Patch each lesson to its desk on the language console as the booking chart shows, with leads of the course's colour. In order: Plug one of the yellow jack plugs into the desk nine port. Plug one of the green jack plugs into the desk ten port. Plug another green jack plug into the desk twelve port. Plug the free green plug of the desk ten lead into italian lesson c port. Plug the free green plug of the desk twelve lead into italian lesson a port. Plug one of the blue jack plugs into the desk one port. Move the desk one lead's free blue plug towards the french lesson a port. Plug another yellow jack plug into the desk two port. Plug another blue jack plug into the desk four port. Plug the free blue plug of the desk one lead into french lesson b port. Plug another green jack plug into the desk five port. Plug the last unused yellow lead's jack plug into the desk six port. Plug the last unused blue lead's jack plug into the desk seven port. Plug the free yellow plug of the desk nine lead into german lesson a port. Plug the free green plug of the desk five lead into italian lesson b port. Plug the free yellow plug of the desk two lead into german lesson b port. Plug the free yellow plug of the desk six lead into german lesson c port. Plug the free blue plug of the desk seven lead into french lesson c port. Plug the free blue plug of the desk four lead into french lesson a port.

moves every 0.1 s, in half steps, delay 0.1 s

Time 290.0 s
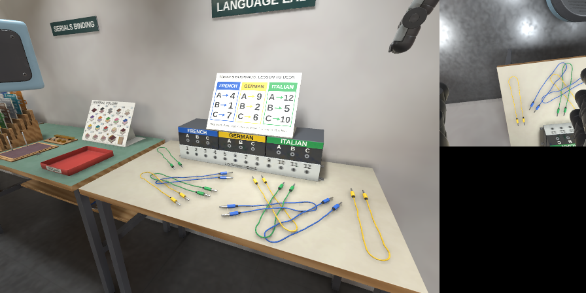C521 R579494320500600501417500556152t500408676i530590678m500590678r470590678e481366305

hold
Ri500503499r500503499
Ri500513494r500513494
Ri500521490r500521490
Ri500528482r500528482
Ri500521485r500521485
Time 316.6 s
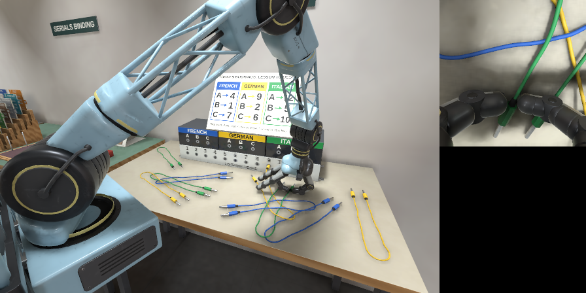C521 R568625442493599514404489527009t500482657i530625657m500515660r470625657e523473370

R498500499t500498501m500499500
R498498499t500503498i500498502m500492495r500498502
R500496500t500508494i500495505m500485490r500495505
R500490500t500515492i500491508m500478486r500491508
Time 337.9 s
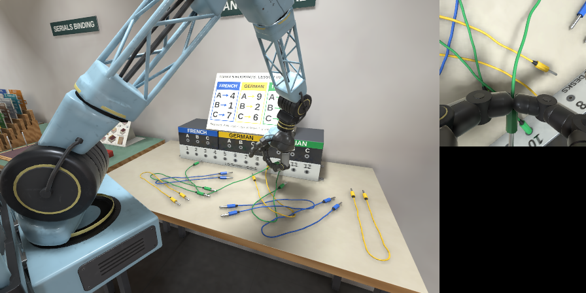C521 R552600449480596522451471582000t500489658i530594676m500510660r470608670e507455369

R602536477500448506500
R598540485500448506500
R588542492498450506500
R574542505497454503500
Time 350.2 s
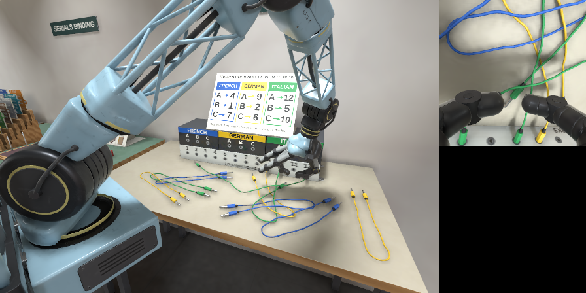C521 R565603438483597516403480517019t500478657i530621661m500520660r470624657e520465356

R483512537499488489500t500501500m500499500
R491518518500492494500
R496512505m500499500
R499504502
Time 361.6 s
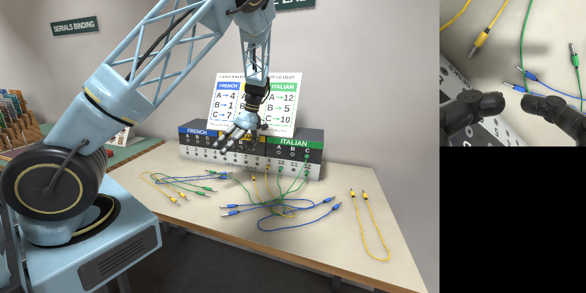C521 R518591473479598500420483442017t500479658i530625657m500519660r470624657e511461377

R397534545506458493500
R414540540506462495500
R433546529503468497500
R458544517502480499500
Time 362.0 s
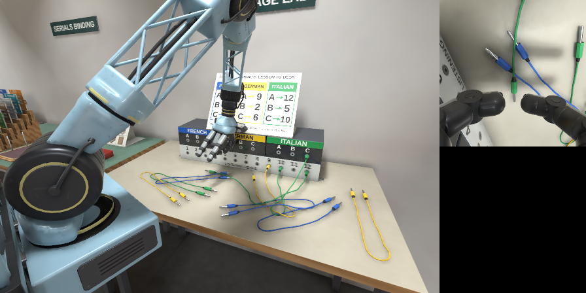C521 R498599482484599498440488421017t500479658i530625657m500519660r470624657e507463388

R476538510
R491522504502498501500
hold
hold
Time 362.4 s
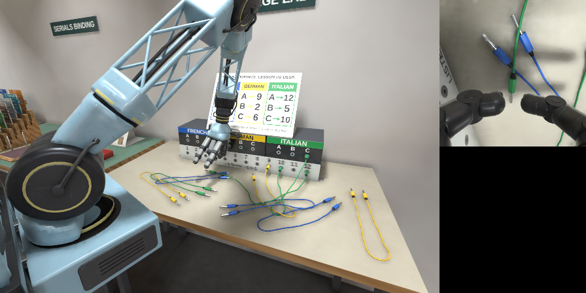C521 R494606484484599497445489417017t500479658i530625657m500519660r470624657e508467394

R501498498
R500502500
R498518499500498500500
R494536498500496500500
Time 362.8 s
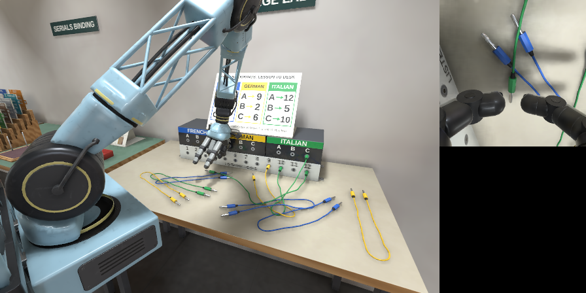C521 R494606484485599498445490417017t500479658i530625657m500519660r470624657e508467394

R492550498500492500500
R491554495502488501500
R493552496502490501500
R495544496
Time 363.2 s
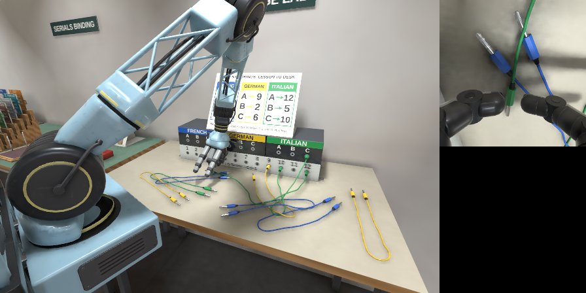C521 R492617483484599497451490413017t500479658i530625657m500519660r470624657e510472397

R498534499
R498524499
R500516500500500500500
R500508500
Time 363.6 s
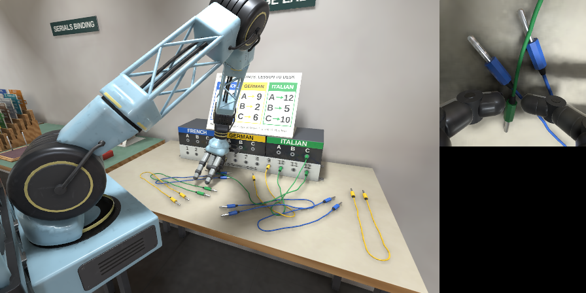C521 R491624483484599497452490413017t500479658i530625657m500519660r470624657e512476400

R500504500
hold
hold
Rm500499500
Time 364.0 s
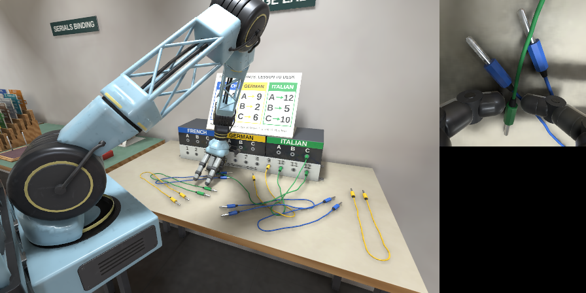C521 R491625483484599497452490413016t500479658i530625657m500519660r470624657e512477401

hold
R502500501t500504500m500496500
R504500499m500495500
Rt500504500m500495500
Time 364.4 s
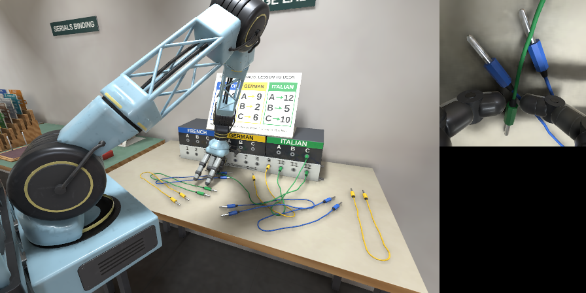C521 R492625483484599497452490413013t500481658i530625657m500517660r470624657e512477401

Rt500504500m500495500
R500498500m500495500
Rt500503500m500495500
R500496500t500499500m500498499
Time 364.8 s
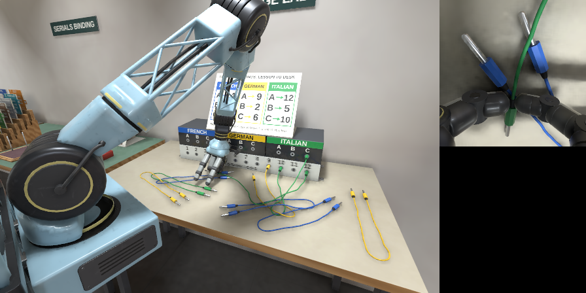C521 R492625483484599497452490413004t500484658i530625657m500512660r470624657e512477401

R500496500t500506496i500497502m500490494r500497503
R500492500t500512493i500494506m500482488r500493506
R500486500t500515491i500492507m500478485
R500480500t500514492i500492506m500480488r500492506
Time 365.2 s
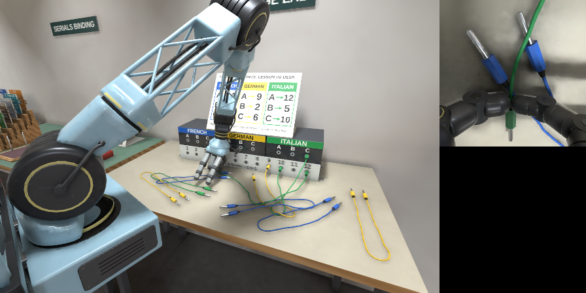C521 R492623483484599497452490413000t500486657i530621660m500508658r470620661e512477400

R500476500t500512493i500492506m500483489r500492506
R500482500t500509495i500492506m500486492r500492506
R498492499t500508496i500492505m500487493r500492505
Rm500486492r500494504
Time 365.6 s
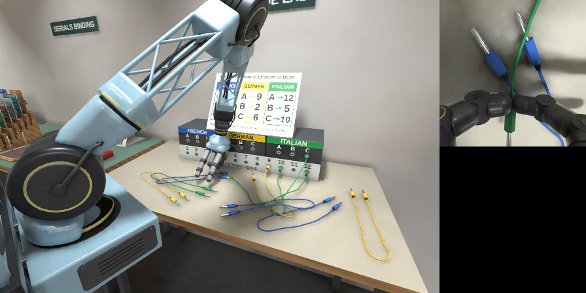C521 R492619483484599497452490413000t500487657i530612667m500508659r470611668e511474399

Rt500509495i500497502
R500498500t500510495i500496502m500485491r500496502
R507482498500502500500t500510494i500496502m500484490
R515458492498508499500
R533440480494522498500t500511494i500497501m500482489r500497501
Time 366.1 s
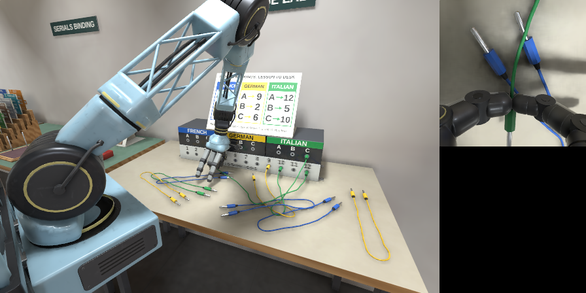C521 R492618483484599497451490413000t500487658i530604672m500508660r470604672e511473398

R551434467490538499500
R568442459489548501500t500512493i500498501m500481488r500497502
R576452453487552501500t500513492i500498501m500480487r500498502
R579464450487554502500i500497502m500479486r500497502
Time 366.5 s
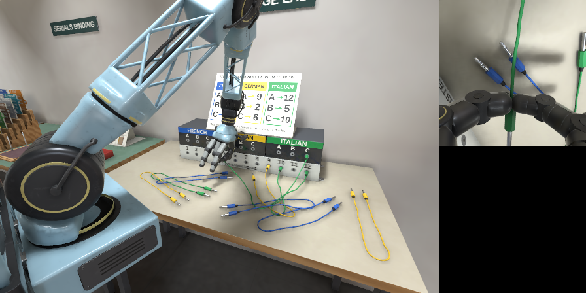C521 R502605477484599496432486428000t500488658i530601673m500508660r470601673e508465389

R583472451486554504500
R585478450488554505500t500514491i500497502m500478485r500497501
R587480452488554505500i500497502m500477484r500497501
R586482454488554507500
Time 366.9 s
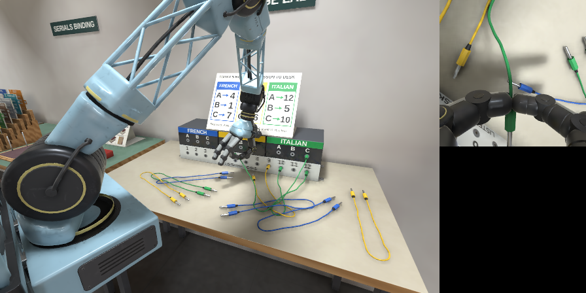C521 R520599466479598494410478463000t500488658i530599674m500508660r470598675e509461381

R587488456487556509500
R590492463489556509500i500498500r500498501
R589494472491556510500
R581500488493552510500
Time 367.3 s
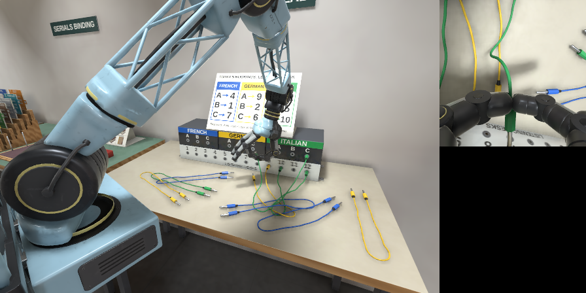C521 R538595457471596496404471505000t500488658i530596676m500508660r470596676e514463376

R568508509495544509500
R550512523496530505500
R532512528498516501500
R514508523
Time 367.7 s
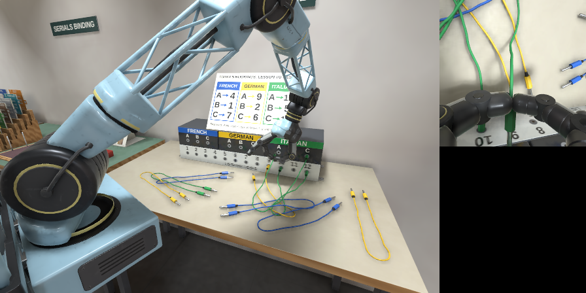C521 R553596458464593503413465536000t500488658i530595676m500508660r470595676e520471376

hold
hold
hold
R504500507
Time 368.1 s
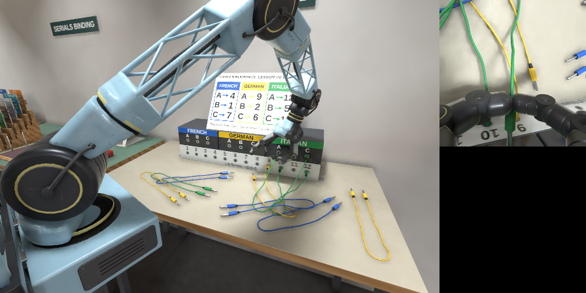C521 R555597461464593503414466538000t500488658i530595676m500508660r470595676e521474378

R508500515500502500500
R507504521
R505506520502502499500
R504502514514500494500
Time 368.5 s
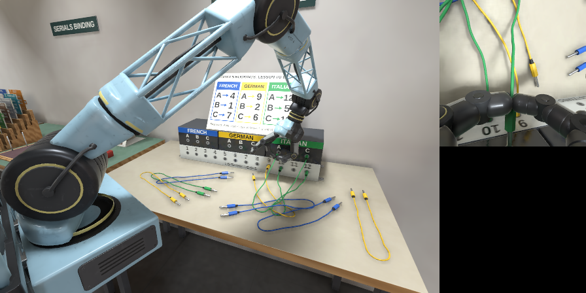C521 R556598464464593503415466539000t500488658i530595676m500508660r470595676e522475380

R503496505524500490500
R503490497531500488500
R502492499531500488500
R505494504
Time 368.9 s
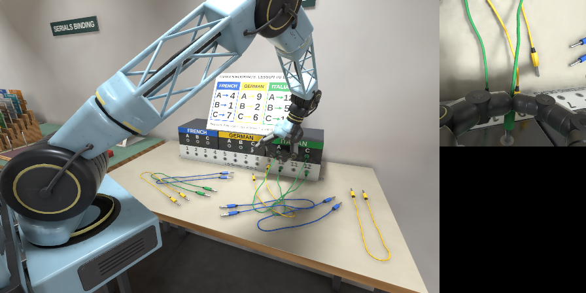C521 R557598466470594516413466534000t500487658i530595676m500508660r470595676e522472373

R505494510509502496500
Rt500516489i500499501m500476483
R503496503
hold
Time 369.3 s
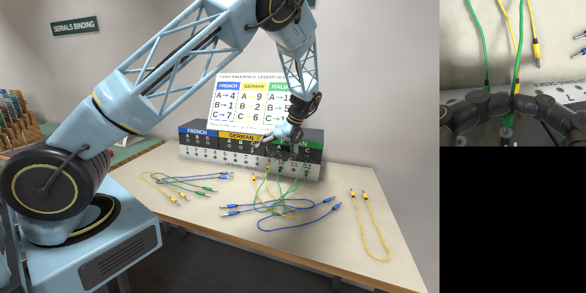C521 R558597467473593524412466532000t500487659i530595676m500508661r470595676e522470369

hold
R505496510
R510496522
R513498529
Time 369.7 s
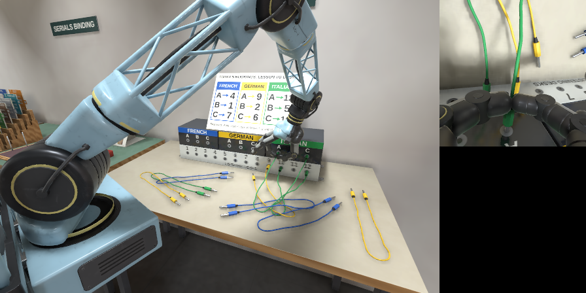C521 R558597468473593525412466532000t500487659i530594677m500508661r470595676e522471369

R513496529
R510496522
hold
R505496512
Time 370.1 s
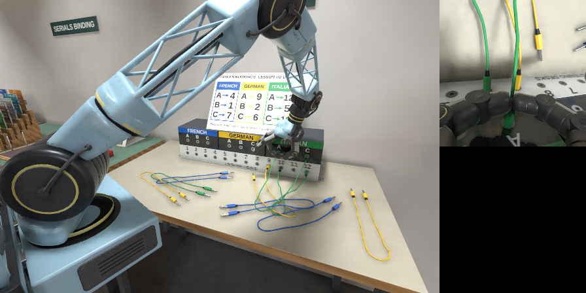C521 R560597471473593524412466532000t500487659i530594677m500508661r470595676e523473372

hold
hold
R501496502
R497496495
R497496495
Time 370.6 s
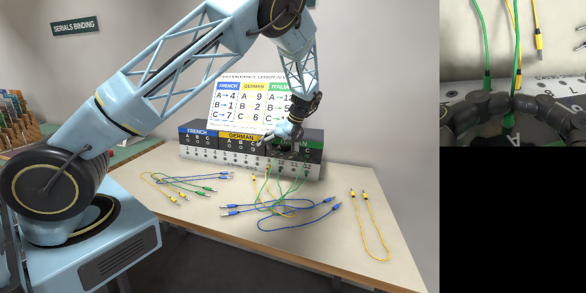C521 R560597471473593525412466532000t500487659i530594677m500508661r470595676e523473372

hold
hold
Rt500514490i500503498m500478485r500503499
R501498498t500506495i500515492m500491492r500514492
R499498496t500496499i500522488m500505498r500524486
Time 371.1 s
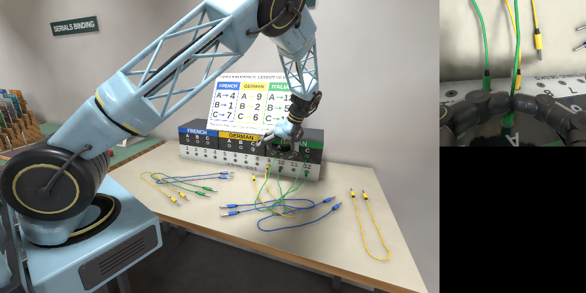C521 R559597471473593525412466532000t500487659i530595676m500508661r470596676e523472371

R497494489500500500500t500492500i500520488m500510499r500522486
R491480473500502500500t500491500i500516489m500511500r500516489
R480464461499508498500t500494499i500507494r500508493
R451456459498522493500m500503500r500505496e448430458
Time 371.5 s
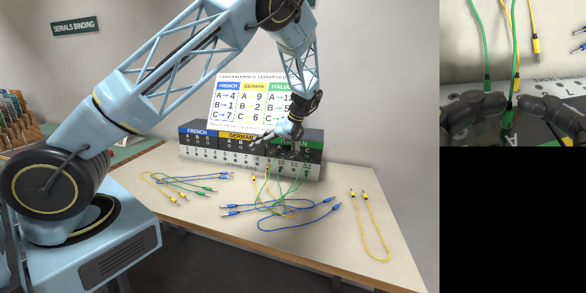C521 R558594467474593525412466533014t500480659i530617664m500517660r470619662e522470369

R417460470495534490500t500500499i500505496r500505496e432418455
R396474487493538488500i500505496r500504496e415416486
R388488505491538489500r500502498
R389500516490536491500i500505496r500502498
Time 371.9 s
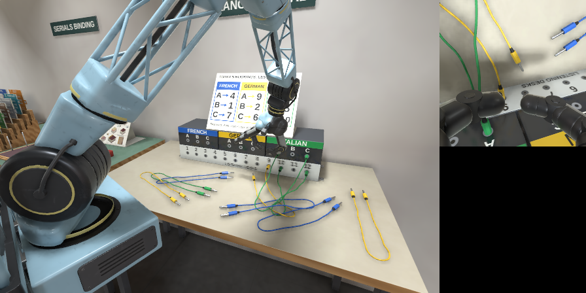C521 R541588462487596526421474555017t500479658i530621660m500519660r470623659e507454363

R397504518492534491500r500504496e416454545
R405508519492532491500r500504496e438470536
R411512520491530493500e450480538
R412516523491530495500i500502498e454488543
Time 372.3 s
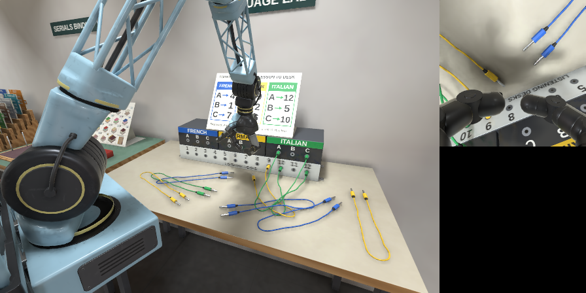C521 R520589466500598522436483575016t500479658i530623659m500519660r470622659e490443372

R417522522491530495500e459494549
R419526522489530495500e466502553
R429536521489530495500e480512557
R447550518491528495500i500503497e491522562
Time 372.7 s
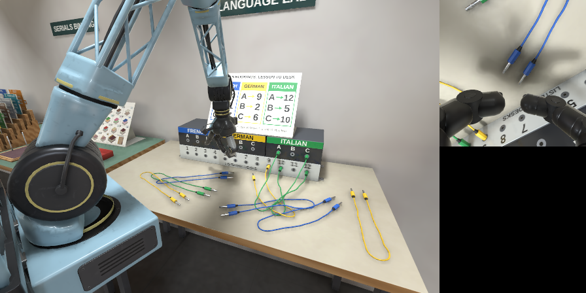C521 R502594471507599514454491589016t500479658i530623659m500519660r470622659e481441382

R468552511494522498500e491522560
R486546506496512499500
R497532503
hold
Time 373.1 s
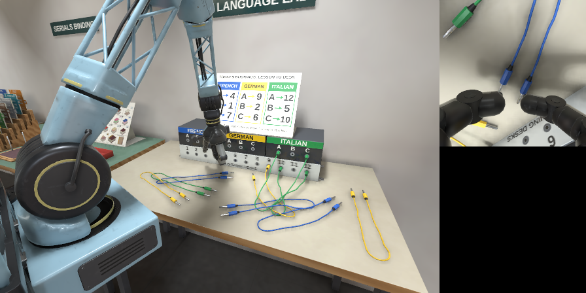C521 R496605473510599508467496594016t500479658i530622659m500519660r470622659e479446394

R502502499
hold
hold
R500518500
